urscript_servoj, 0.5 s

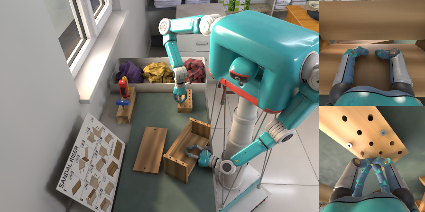R joints 13 75 -73 129 34 -60 22, 169 -359 72, 0 -1 -100, 66 75 -1, 3, tips 0 -8 123, 8 0 123, 0 8 123, -8 0 123. L joints 4 -10 -9 53 -80 54 -173, 378 -41 59, 42 -91 -6, -63 -34 70, 19, tips 0 18 121, 19 0 123, 0 -14 122, -13 0 122. Torso joints 632. Base. Camera 870 534 1090, -38 -63 -68, -82 57 -7
servoj([0.2268, 1.3175, -1.2757, 2.2566, 0.5878, -1.0501, 0.3811]) # right
rq_move(249) # right
set_thumb([0.000, -0.008, 0.123]) # right
set_index([0.008, 0.000, 0.123]) # right
set_middle([0.000, 0.008, 0.123]) # right
set_ring([-0.008, 0.000, 0.123]) # right
servoj([0.0634, -0.1735, -0.1580, 0.9299, -1.3912, 0.9338, -3.0155]) # left
rq_move(218) # left
set_thumb([0.000, 0.018, 0.121]) # left
set_index([0.019, 0.000, 0.123]) # left
set_middle([0.000, -0.014, 0.122]) # left
set_ring([-0.013, 0.000, 0.122]) # left
set_torso([0.632])
set_base([0.000, 0.000, 0.0000])

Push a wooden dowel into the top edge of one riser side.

servoj([0.3427, 1.3354, -1.2376, 2.3498, 0.7352, -1.1595, 0.3380]) # right
rq_move(255) # right
set_thumb([0.000, 0.001, 0.117]) # right
set_index([-0.005, 0.000, 0.116]) # right
set_middle([0.000, -0.006, 0.115]) # right
set_ring([0.005, 0.000, 0.116]) # right
servoj([0.0615, -0.1720, -0.1612, 0.9362, -1.3938, 0.9310, -3.0014]) # left
rq_move(248) # left
set_thumb([-0.001, -0.009, 0.102]) # left
set_index([-0.023, 0.000, 0.084]) # left
set_middle([-0.002, 0.026, 0.082]) # left
set_ring([0.025, 0.000, 0.080]) # left
set_base([0.000, 0.000, -0.0002])
